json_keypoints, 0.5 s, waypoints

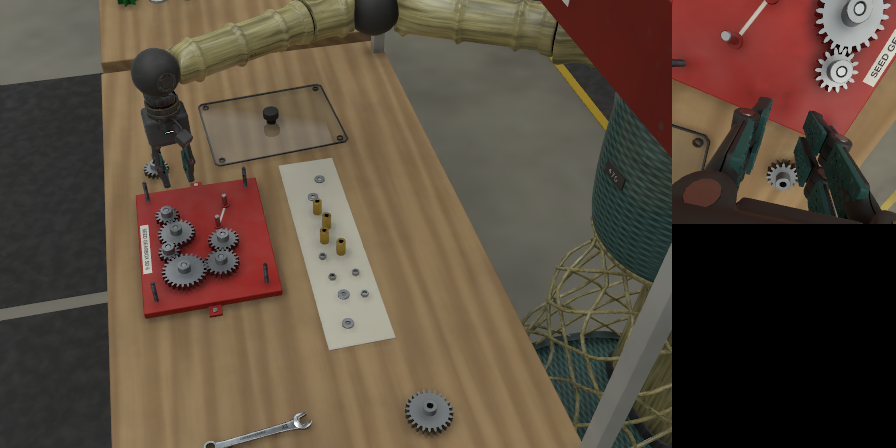R 957 -326 78, -1 1 -100, 99 14 -1, 35. Base. Camera 904 878 1090, -16 -69 -71, -98 22 0
{"arm": {"points": [958.5, -327.7, 198.1, 929.7, -330.1, 78.4, 984.6, -322.2, 77.9]}, "base": [0.0, 0.0, 0.000]}

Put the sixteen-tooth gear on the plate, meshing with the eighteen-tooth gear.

{"arm": {"points": [999.2, -420.8, 182.9, 970.4, -423.8, 63.2, 1025.4, -416.0, 62.7]}, "base": [0.5, 0.0, 0.001]}
